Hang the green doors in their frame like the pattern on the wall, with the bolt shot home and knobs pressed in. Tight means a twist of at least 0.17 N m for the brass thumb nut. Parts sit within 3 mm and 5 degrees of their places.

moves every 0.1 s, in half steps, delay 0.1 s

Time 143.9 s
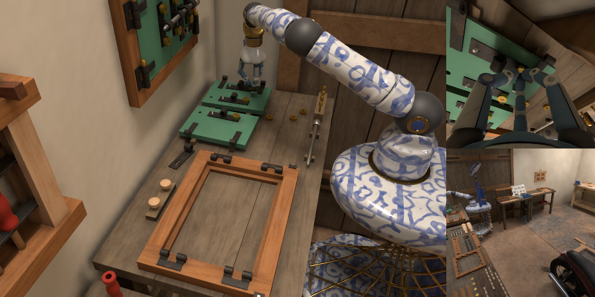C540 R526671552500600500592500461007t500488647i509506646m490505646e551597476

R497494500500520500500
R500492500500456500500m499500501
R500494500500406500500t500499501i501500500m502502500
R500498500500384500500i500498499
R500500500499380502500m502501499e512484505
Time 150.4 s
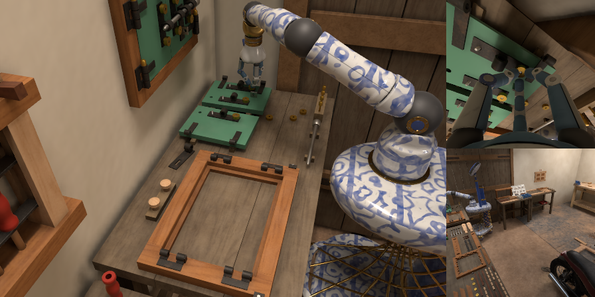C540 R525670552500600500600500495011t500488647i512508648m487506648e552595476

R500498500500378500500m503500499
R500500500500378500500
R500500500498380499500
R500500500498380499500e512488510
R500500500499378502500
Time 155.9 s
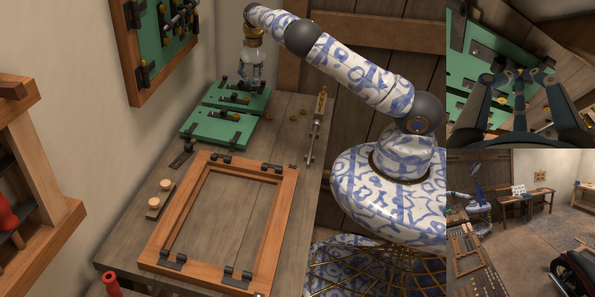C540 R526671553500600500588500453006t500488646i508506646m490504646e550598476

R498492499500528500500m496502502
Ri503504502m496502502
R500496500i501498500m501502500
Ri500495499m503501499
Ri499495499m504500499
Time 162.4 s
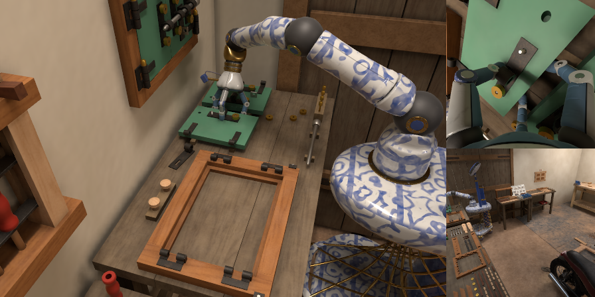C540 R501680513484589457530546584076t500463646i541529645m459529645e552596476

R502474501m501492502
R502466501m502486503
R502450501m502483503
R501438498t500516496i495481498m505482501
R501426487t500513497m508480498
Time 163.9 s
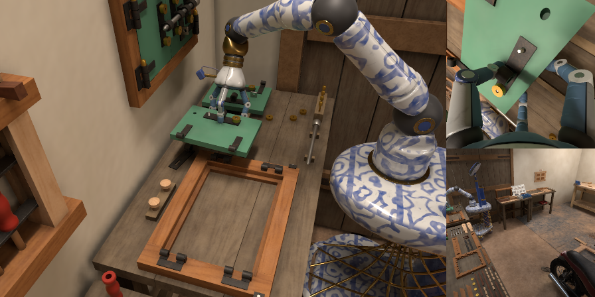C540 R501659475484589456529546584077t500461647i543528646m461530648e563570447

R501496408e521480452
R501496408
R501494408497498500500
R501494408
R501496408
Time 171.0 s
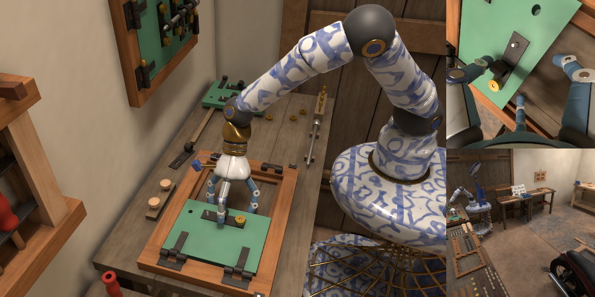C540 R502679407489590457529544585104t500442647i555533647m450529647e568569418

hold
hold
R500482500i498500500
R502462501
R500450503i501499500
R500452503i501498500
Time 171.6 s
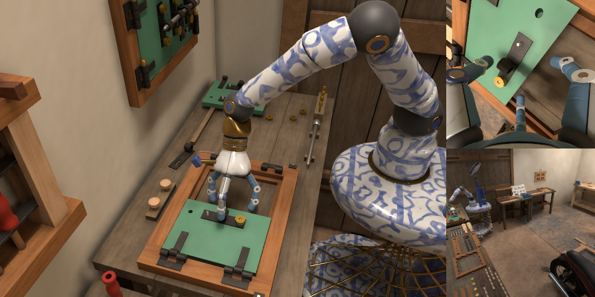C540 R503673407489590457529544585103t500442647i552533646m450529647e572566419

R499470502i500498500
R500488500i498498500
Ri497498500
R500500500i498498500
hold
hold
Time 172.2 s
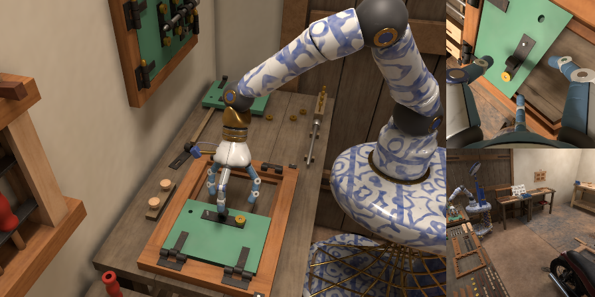C540 R503669407490590457529544585101t500442647i551529646m450529647e573565420

R500500500
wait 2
R500514497
R498528493e485514487
R498534493
R498530493
R498522493
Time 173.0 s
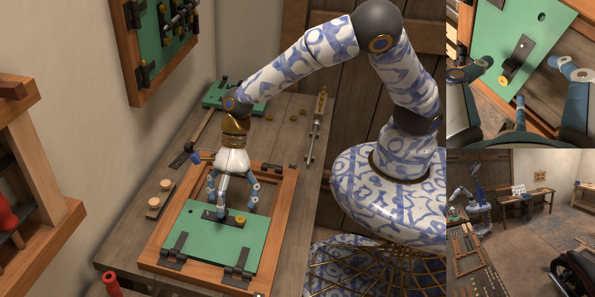C540 R502674406490590457529544585101t500442647i551529646m450529647e571567418

R496512489
R496504486
R498500487
R498500490
R500498497
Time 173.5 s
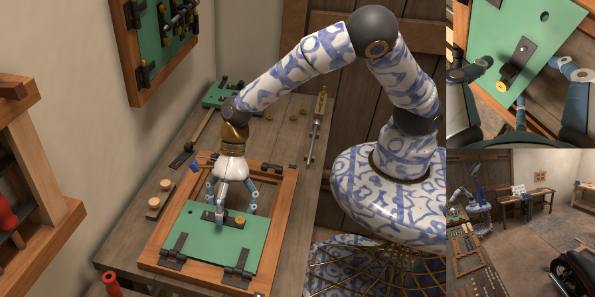C540 R501677403490590457529544585101t500442647i550530646m450530646e569569417

R500494506m500498500
R504486511
R504474511
R502464507
R500466503
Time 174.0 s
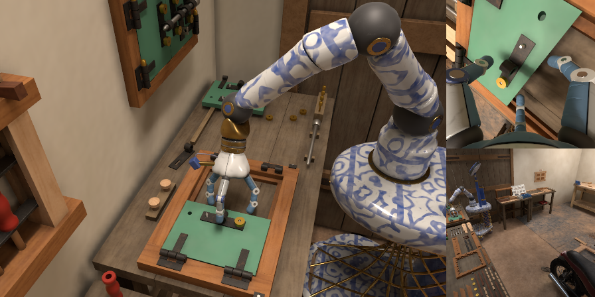C540 R502674404489590457529544585101t500442647i551529646m449529646e571567418

R499476502m500501500
R499488502
hold
hold
hold
hold
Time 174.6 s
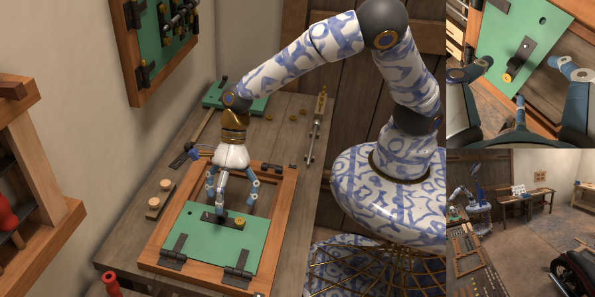C540 R502669405490590457529544585101t500442647i551529646m450529646e573565419

R501472508500498500500t500505500i495497500m505497500
R503446521503492503500
R505450555506482508500
R507472586511474509500t500502500i498499500
R506488606512470510500m501499500e496496529
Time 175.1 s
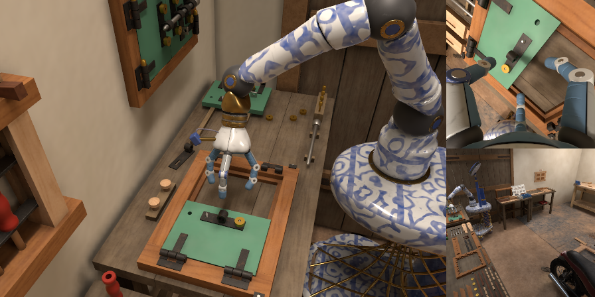C540 R503660413490591459520542589091t500446647i546526646m454527646e577562422

R508496610514466512500t500501500
R509500609515466510500t500501500i494497500m506497500
R508500610513466509500t500509500i486492499m513492499
R509500609513466509500t500501500i501500500m499500500
R509500609515464507500i504503500
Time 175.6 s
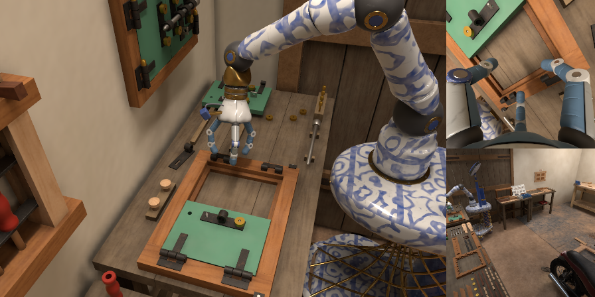C540 R505660443492594467487531594075t500451647i538522646m462522646e575561431

R508500610515464507500
R508500610515466507500i503502500m497502500e481512531
R509500611513466506500e480514533
R509500609513464506500e479514537
R508502610513464506500
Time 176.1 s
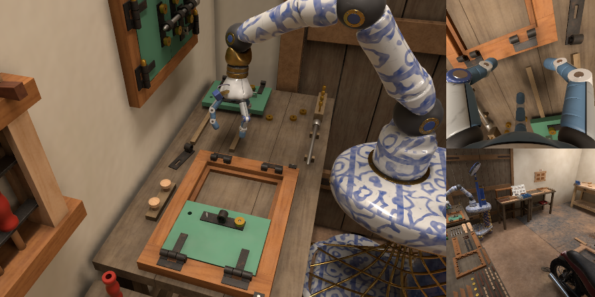C540 R508660475495597478452517586087t500448647i544526646m455526646e569565442

R509500609513464506500
R509500609513464503500
R509500609513464503500
R508500610513464503500
R509500609513464503500
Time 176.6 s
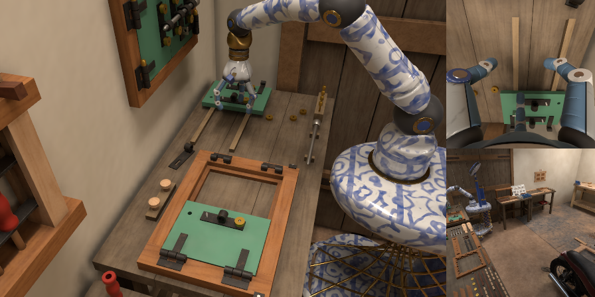C540 R511660505497599487426506567087t500448647i544526646m455526646e564570456

R509500609511464502500
R509500609513464501500e484536552
R509502609513464501500
R507502604513466501500
R506510590510472501500
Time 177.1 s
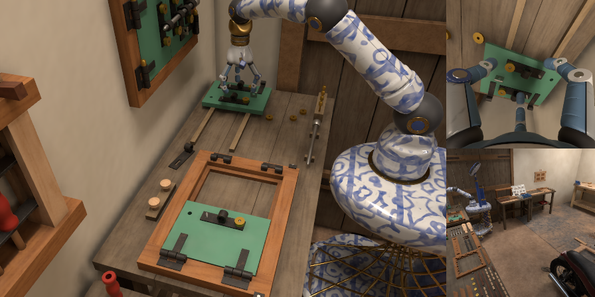C540 R513660531499600496409501542087t500448647i544526646m455526646e561577468

R505520568508478499500
R504528538506488500500
R503526515503494500500
R500514503502498501500
hold
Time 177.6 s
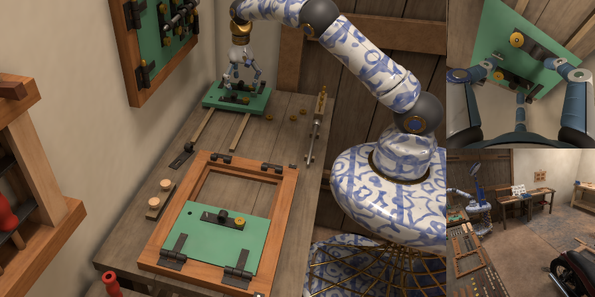C540 R514665544500600501404500528087t500448647i544526646m455526646e560585478

hold
Rt500488500i501500500
R500500500t500489501
Rt500490501
Rt500492501
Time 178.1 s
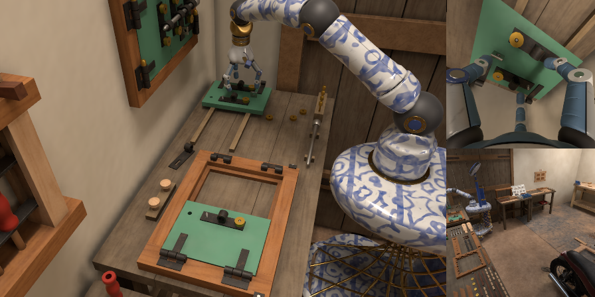C540 R514666544499600501404499528094t500438647i545526646m455526646e560585478

Rt500492501
Rt500492500
Rt500491499
Rt500491499
Rt500491499
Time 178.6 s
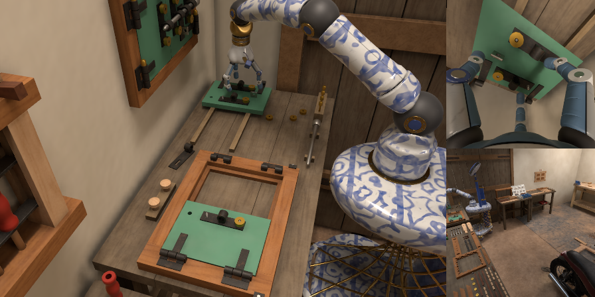C540 R514666544499600501404499529104t500424647i545526646m455526646e560585478

Rt500494499
hold
hold
R496510502
R493518505
R495524503499502502500
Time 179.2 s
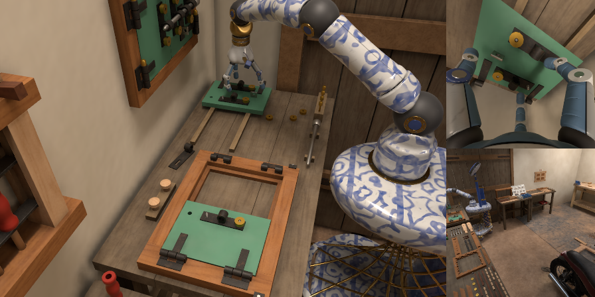C540 R514666544499600501404499529108t500418647i545526646m455526646e560585478

R499524502
R500524500500500500500
R500524500
R504518498
R508508497
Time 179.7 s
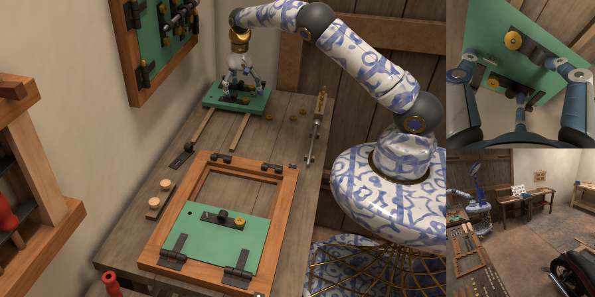C540 R513673544499600501404499529108t500418647i545526646m455526646e558588480

R507502498
hold
hold
Ri501500500
Ri501500501
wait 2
Ri499500500
Ri498499499m499501500
Ri498499498m498501500
Ri499499499m499500500
hold
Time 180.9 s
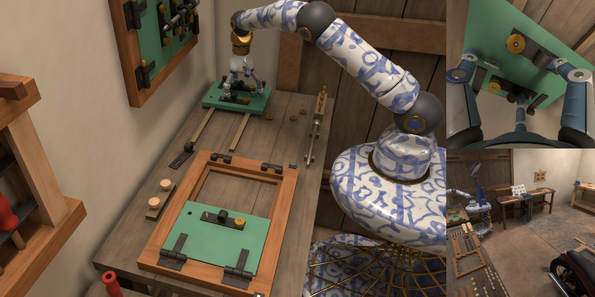C540 R514674544499600501404499529108t500418647i544526646m454526646e559588479

Rt500510501i501499500
Ri502499501
Rt500511501
Rt500512500i502499502
Rt500512500
Rt500514500i500499501
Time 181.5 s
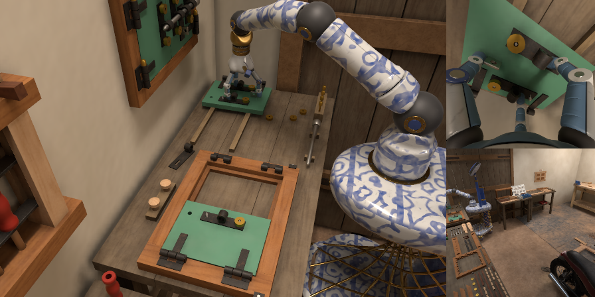C540 R514674544499600501404499529101t500430648i547526647m454526646e559588479

Rt500519500i498498500m501499500
Rt500522500i497497499
R500500500t500526499i496494498m501495501
Rt500528499i497491498m501490501
Rt500530498i497487498m501486500
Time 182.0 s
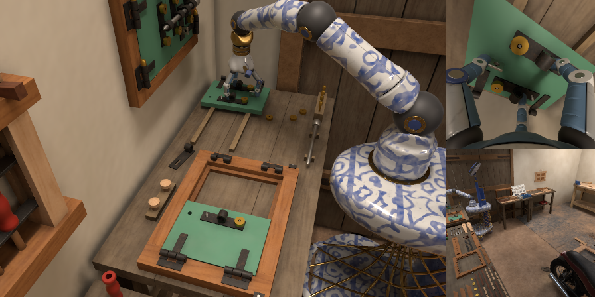C540 R515674544499600501404499529099t500439647i546531646m454531647e559587479

Rt500532497i496482498m502481499
Rt500533497i494479498m504480498
R500494500i492478499m507479498
R500486500t500533497i491477499m508478497
R500476500i492478500m509477497
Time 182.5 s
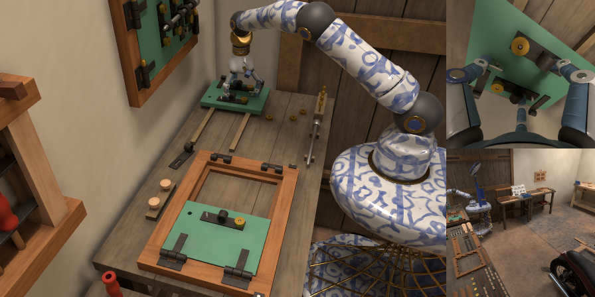C540 R514674544500600501404499529098t500439647i545530646m454530646e558588479

R500470500t500533497m510477497
R500462500i492477499m511476497
R500450500i491477498
R501438490t500533497i490477497
R502432473i491477497m509477497e509466471
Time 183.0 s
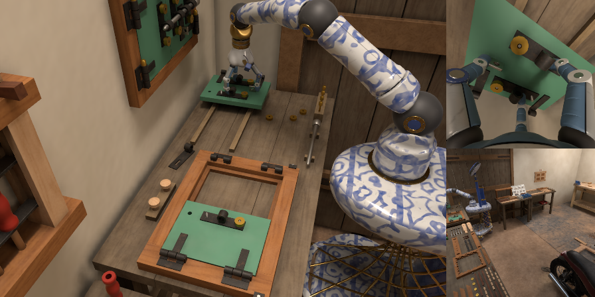C540 R514667544499600501404499529097t500437647i545529647m455528646e560585479

R499442449m510478498
R498468426
R500488415i492478497
R501492411
R499492409
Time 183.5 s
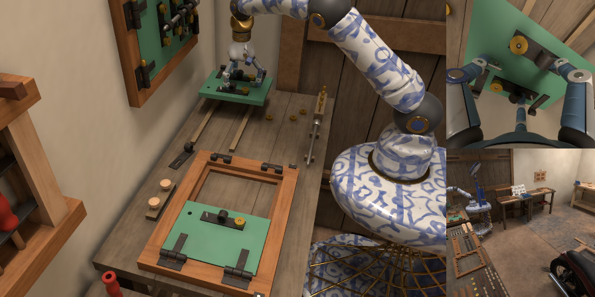C540 R514657530499600501404499529097t500437647i545528647m455528647e563575467

R499494409
R499494409
R501494411i491479497m509479497
R499494409
R499494409e524478452
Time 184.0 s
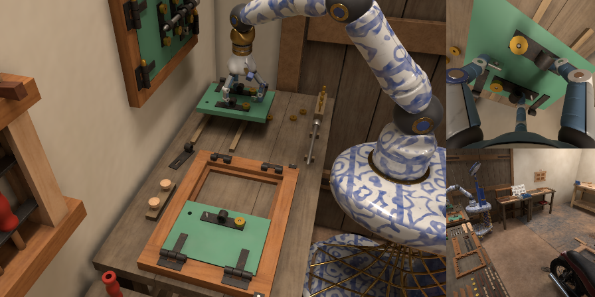C540 R513657506499600501404499529097t500437647i545528647m455528647e569565452

R499492409
R498492411t500534498
R501494411
R501494411
R499494412t500535497
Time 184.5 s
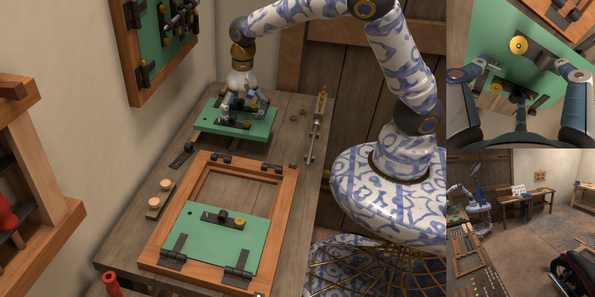C540 R513657479499600501404499529097t500436647i545528647m455527647e577559439

R499494412498502499500
R499494412
R499494409
R499494409
R499494412e516496469
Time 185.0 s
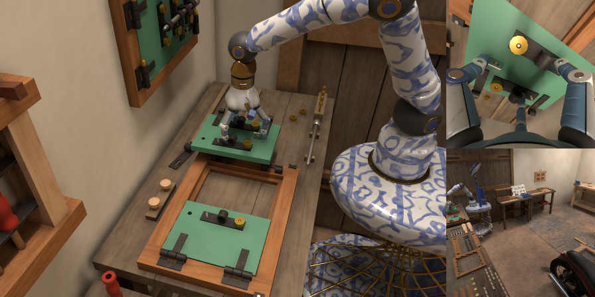C540 R512657458500600500405500530097t500436647i545528647m455527647e581557433

R499494412
R499494409
R500500415
R500512423
R500524442
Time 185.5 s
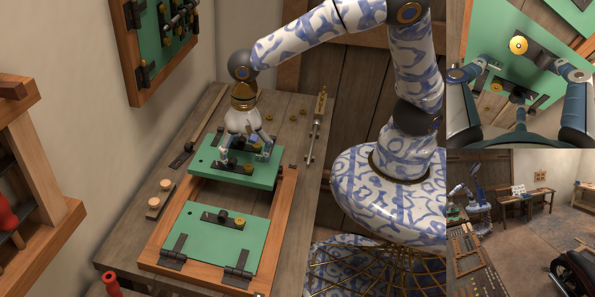C540 R512658432500600500405500530097t500436647i545528647m455527647e584557424

R500534466
R501532487
R501524496i491479498
R501512498
Rm508480498
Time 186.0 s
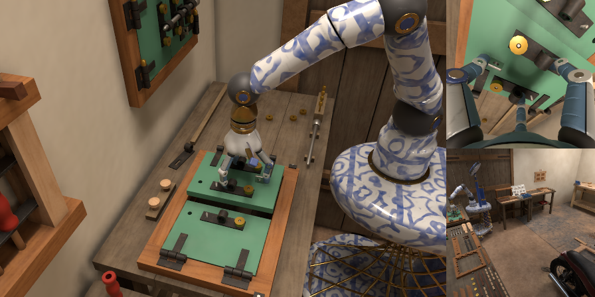C540 R512666425500600500405500530097t500436647i545528647m455527647e581560421

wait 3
Ri491478497
hold
hold
R500502503
R499510504500502503500
R499516504
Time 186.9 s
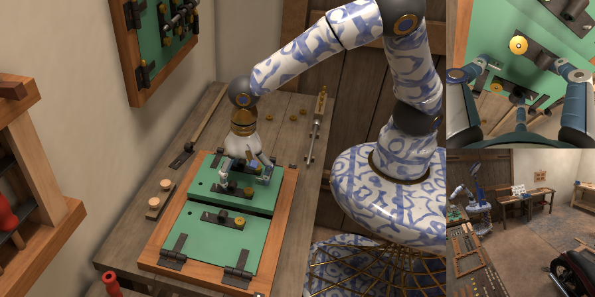C540 R512668425500600500405500530097t500436647i545528647m455528647e580560421

R500516503499500502500
R502516501
R500514500
R500514500
R502512501
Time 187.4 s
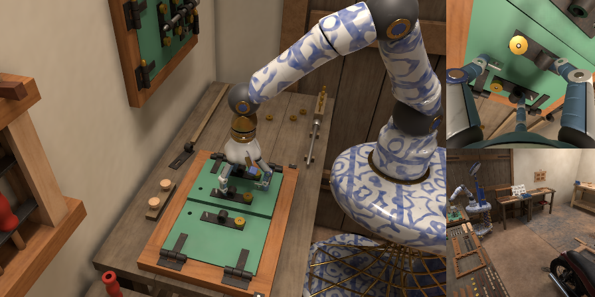C540 R511673426499600499405499531097t500436647i545528647m455528647e577562420

hold
R500498500
R500498500
hold
Rt500517502i496483499m503483499
Rt500507504i499484499m499486500
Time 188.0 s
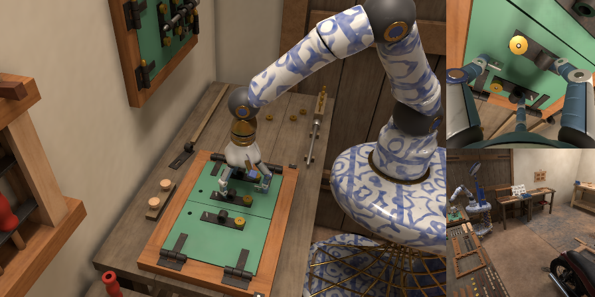C540 R511675426499600500405499531097t500436647i545528647m455527647e576563420

Rt500511505i502486500m494488500
Rt500513505i504490500m491494500
Rt500510505i505495500m489499500
Rt500505503i506498499m488503498
Rt500496500i506501499m491506498
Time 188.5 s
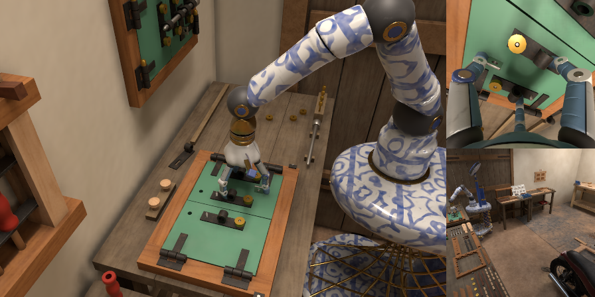C540 R511675426499600499405500531108t500431651i549527647m445527647e576563420

Rt500483495i506503499m499508498
Rt500473489i503503499m506504500
Rt500479491i498503499m508500501
Rt500496497i493502499m507497501
Rt500507503i495500500
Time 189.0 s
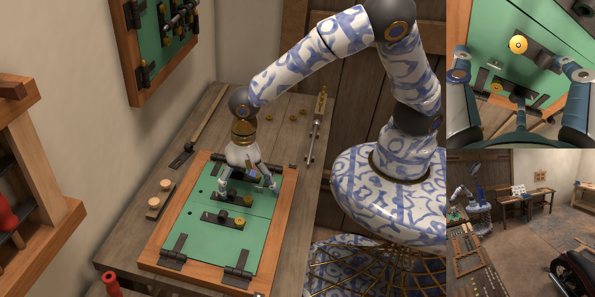C540 R511675426499600499405499531126t500407642i550532646m448532646e577563420

Rt500510504i499498501m502498500
R500496500t500508503m500498500
R499480502
R499462502i501498500
R499452502i501498500m500497500
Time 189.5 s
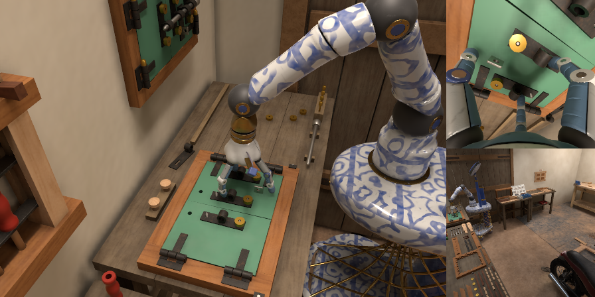C540 R511671426498600499405499531116t500419647i549530647m450530646e578561421

R499452502m500499500e521488500
R498470499t500501500e513494498
hold
hold
hold
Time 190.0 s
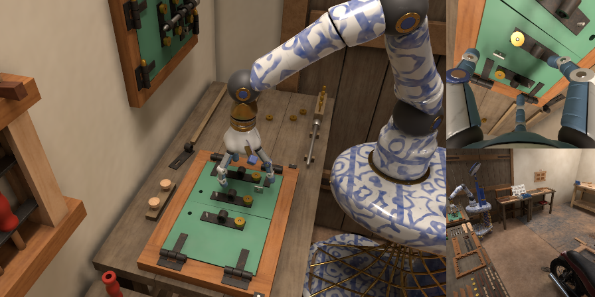C540 R511664426498600499405499531114t500420647i550528647m450529646e581559421

R500476500
R500458500t500499500
R502468501
hold
hold
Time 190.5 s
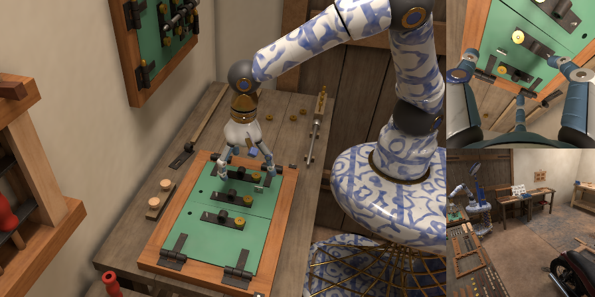C540 R511659426498600499405499531115t500419647i550528647m450529646e584558422

hold
hold
B500504500
B500512500
B500520500
B500528500
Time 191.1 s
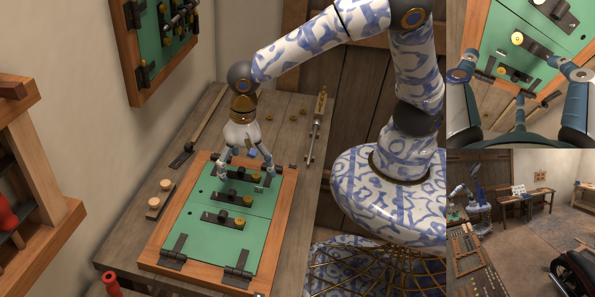C540 R510659424498600499405499531115t500419647i550528647m450529646e583558420

B500535500
B501541500
B501545500
B500547500
R500498500 B500549500
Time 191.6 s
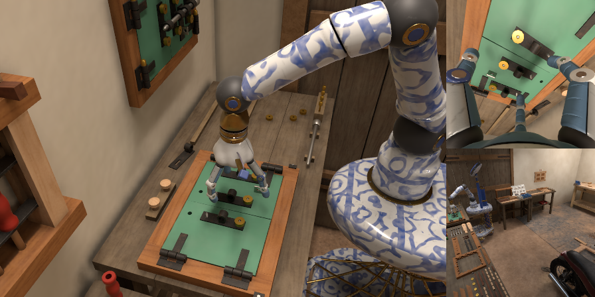C540 R504659406499600499405499531115t500419647i550528647m450529646e577558402

B500549500
B501547500
B501544500
B500540500
B500534500
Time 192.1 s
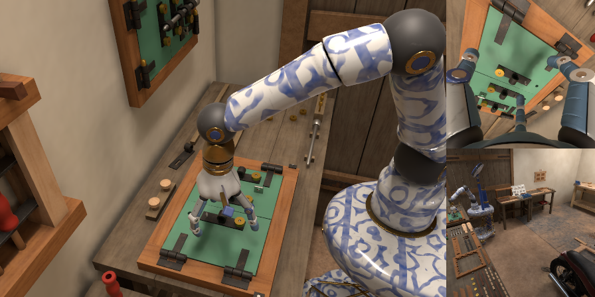C540 R497659382499600500405499531115t500419647i550528647m450529646e569558378

B500527500
B500519500
B500510500
hold
hold
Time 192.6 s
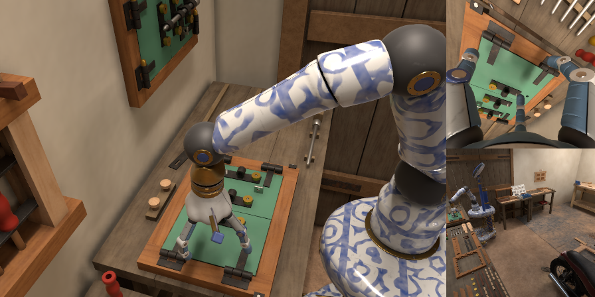C540 R493659369499600500405499531115t500419647i550528647m450529646e565558366

hold
hold
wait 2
Ri501501500m499501500
Ri506504501m495504501
Ri513508502m487508502
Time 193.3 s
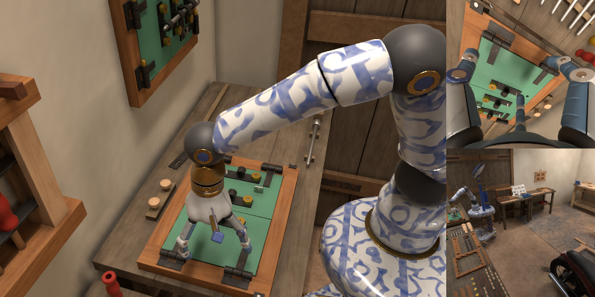C540 R493659370499600500405499531116t500419647i550529647m449529647e566558366

Rt500499500i518510500m483510500
Ri515509499m485508499
hold
Ri503502499m496502499
hold
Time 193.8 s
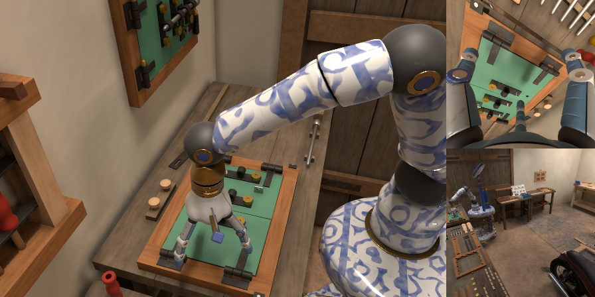C540 R493659370499600500405499531142t500418647i571541647m430540647e566558366

hold
R510486516t500506500i496498500m505498500
R521472537500498500500t500512500i491495500m509495500
R537476564500496500500t500511500i490494500m510494500
R550492583500494500500t500509500i491495500m510494500
